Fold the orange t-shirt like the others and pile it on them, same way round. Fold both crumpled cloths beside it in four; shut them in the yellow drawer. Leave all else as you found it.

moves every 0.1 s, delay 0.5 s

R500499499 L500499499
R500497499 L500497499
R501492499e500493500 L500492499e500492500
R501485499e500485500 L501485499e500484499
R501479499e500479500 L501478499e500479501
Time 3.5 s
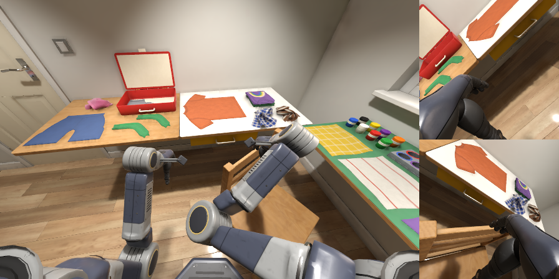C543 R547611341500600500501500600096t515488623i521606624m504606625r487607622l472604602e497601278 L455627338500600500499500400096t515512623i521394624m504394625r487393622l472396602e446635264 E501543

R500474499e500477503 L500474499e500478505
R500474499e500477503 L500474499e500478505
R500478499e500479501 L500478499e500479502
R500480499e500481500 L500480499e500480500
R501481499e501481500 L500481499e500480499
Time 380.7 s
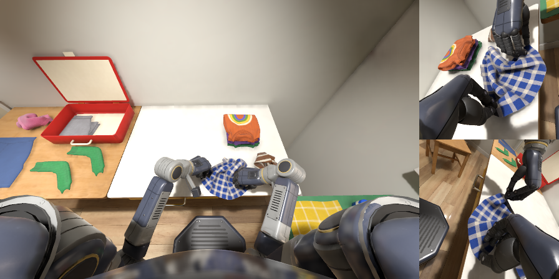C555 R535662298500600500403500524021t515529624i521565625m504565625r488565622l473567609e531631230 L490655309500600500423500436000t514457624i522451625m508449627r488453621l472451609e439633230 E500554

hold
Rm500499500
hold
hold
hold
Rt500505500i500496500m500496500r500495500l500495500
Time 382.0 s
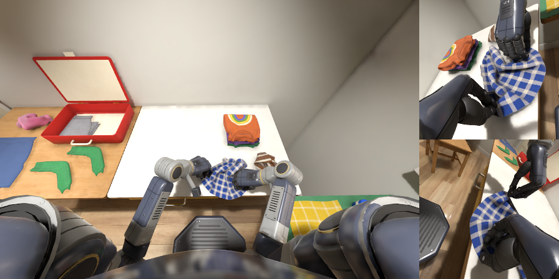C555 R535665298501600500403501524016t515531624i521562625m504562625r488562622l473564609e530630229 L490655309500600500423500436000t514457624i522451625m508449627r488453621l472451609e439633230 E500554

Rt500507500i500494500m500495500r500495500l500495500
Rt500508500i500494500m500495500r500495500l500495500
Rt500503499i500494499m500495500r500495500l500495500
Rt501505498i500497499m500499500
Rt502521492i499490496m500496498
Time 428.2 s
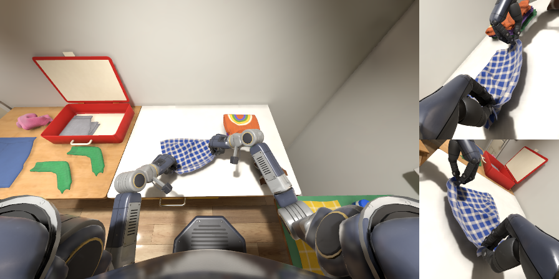C555 R503654339486599506410484540000t516537622i522548625m505548626r488547622l472548609e568630262 L454655317506599513460514409000t513451620i521446626m505448624r487453621l472451609e442628213 E500554

L500500499
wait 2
R502489503501501502500 L498490505502501499500
R504478507502503504500 L496479512504503497500
R505474509503503504500 L495475515505503497500
R505476508502503504500 L495475514506503498500
R504476506502503505500 L495475513506503498500
R504475505503503505500 L496476513505503497500
R504476505503503505500 L496476513505502497500
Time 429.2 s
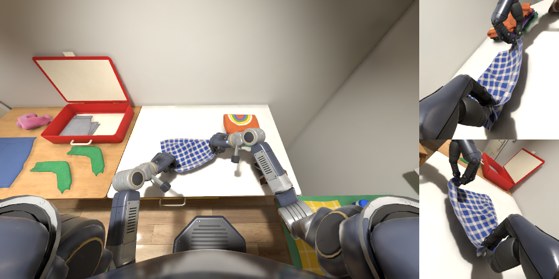C555 R504651340483598507411482541000t516537622i522548625m505548626r488547622l472548609e568630263 L453652319507599515459516410000t513451620i521446626m505448624r487453621l472451609e442628215 E500554

R505477504502503505500 L497476512505503497500
R505477503502504504500 L497476512505504497500
R504477503503505504500 L498477513504504498500
R504477502503505504500e505498502 L498478514504505498500t506477487
R504478501502505504500 L498478514504505497500m500510495
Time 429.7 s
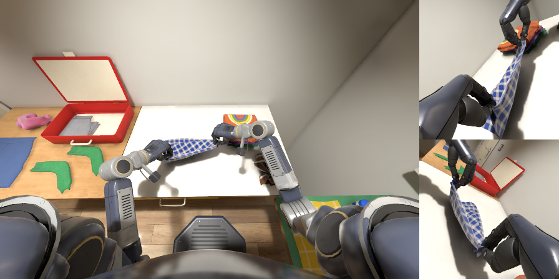C555 R506637344475596513415472545000t516537622i522548625m505548626r488547622l472548609e570628265 L451638327513596524455527415000t513451620i521446626m505448624r487453621l472451609e445632227 E500554

R503478501502505504500 L498478513504505497500t506477487i498523489
R503478500503505504500 L499478511504505498500
R504477499503505504500 L499477507504505498500
R505476499503505504500 L500476504504505497500
R506475497503505503500 L501475501503505497500
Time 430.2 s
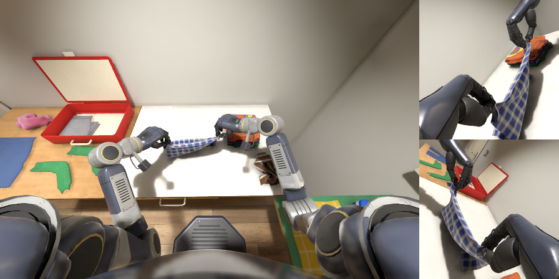C555 R508625346469593520421464550000t516537622i522548625m505548626r488547622l472548609e571627266 L450626335520593531450537421000t513450620i521446626m505448625r487453621l472451609e447634242 E500554

R506474494503505503500 L502474499503505497500r500496500l500496500
R507472491503504504500 L504473498504505497500
R508471488503504504500 L506472498504504497500
R509471485503505503500 L508471498503504497500t505484491i498513494m501508496
R509473485503504503500 L509472497503504497500t504492496i499508497m501506498
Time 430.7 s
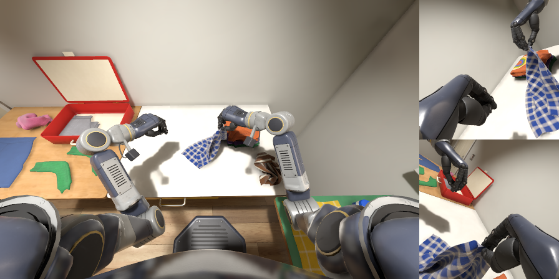C555 R510612347465589527430455555000t516536622i522548625m505547626r488547622l472548609e572627266 L450613340528589535445545429000t513449620i521452624m503448625r487453621l472451609e447633258 E500554

R506483490501502502500 L506482498502503498500t502500499i500503499m501504499
R502494496500501501500 Lt501508502i500499501m501501500
Lt500508502i500499501
hold
hold
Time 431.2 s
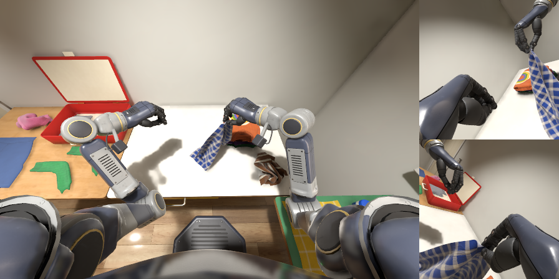C555 R514597342462585536438448558000t516536622i521548625m505547626r488547622l472548609e573627267 L453598340536585538442552437000t513449620i522452624m503448625r487449621l472447609e446629270 E500554

Lt500505501
hold
hold
hold
hold
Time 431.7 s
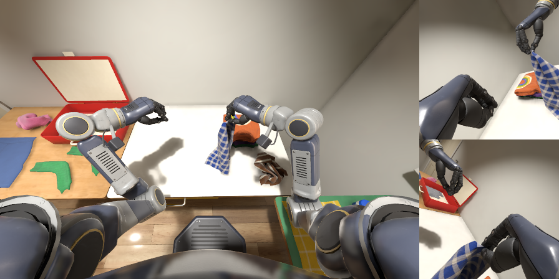C555 R515594340461585537439447559000t516536622i521548625m505547626r488547622l472548609e574626267 L455595339537585538442553439000t513454620i523449626m504448625r487449622l472447609e446628273 E500554

hold
hold
Lm500501500
Lt501500501
hold
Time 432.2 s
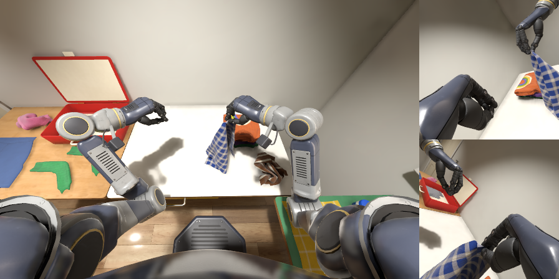C555 R515594340461585537439447559000t516536622i521548625m505547626r488547622l472548609e574626267 L455595339537585538442553439000t513457621i523450626m504448625r487449622l472447609e446628273 E500554

Li500501500
hold
hold
hold
Li499501499
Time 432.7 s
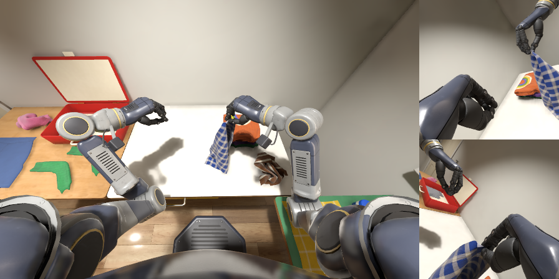C555 R515594340461585537439447559000t516536622i521548625m505547626r488547622l472548609e574626267 L455595339537585538442553439000t513458621i523449626m504449625r487449622l472447609e446628273 E500554

Lt501499500
Li499502499
hold
hold
hold
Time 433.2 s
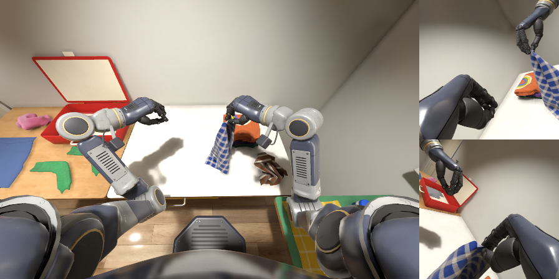C555 R515594340461585537439447559000t516536622i521548625m505547626r488547622l472548609e574626267 L455595339537585538442553439000t513457622i523450626m504449625r487449622l472447609e446628273 E500554

hold
hold
hold
hold
hold
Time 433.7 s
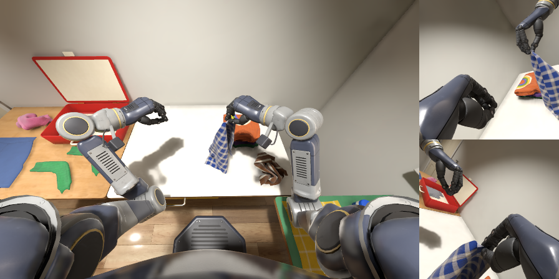C555 R515594340461585537439447559000t516536622i521548625m505547626r488547622l472548609e574626267 L455595339537585538442553439000t513457622i522449625m504449625r487449622l472447609e446628273 E500554

hold
hold
hold
hold
hold
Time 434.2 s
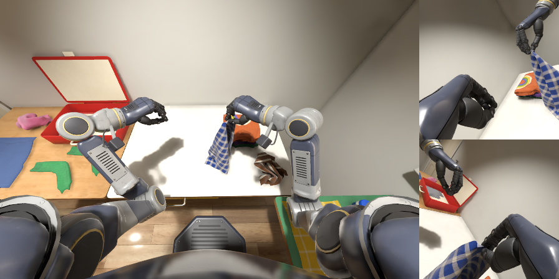C555 R515594340461585537439447559000t516536622i521548625m505547626r488547622l472548609e574626267 L455595339537585538442553439000t513457622i522449625m504449625r487449622l472447609e446628273 E500554

hold
Lt501499501
hold
hold
Lt501499500
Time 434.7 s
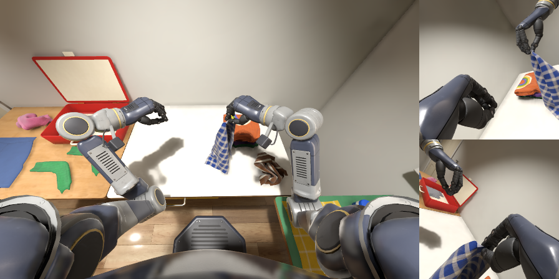C555 R515594340461585537439447559000t516536622i521548625m505547626r488547622l472548609e574626267 L455595339537585538442553439000t513457622i522449625m504449625r487449622l472447609e446628273 E500554

hold
hold
hold
hold
hold
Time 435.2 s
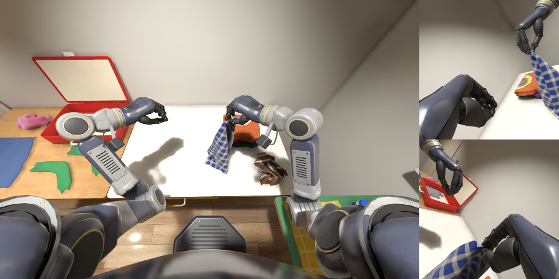C555 R515594340461585537439447559000t516536622i521548625m505547626r488547622l472548609e574626267 L455595339537585538442553439000t513457623i522449626m504448626r487449622l472447609e446628273 E500554

hold
hold
hold
hold
hold
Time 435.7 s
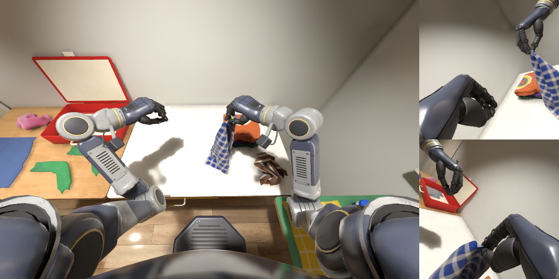C555 R515594340461585537439447559000t516536622i521548625m505547626r488547622l472548609e574626267 L455595339537585538442553439000t513457623i522449626m504448626r487449622l472447609e446628273 E500554

hold
hold
hold
hold
R500495499500497500500 L502506500494499497500t501500500
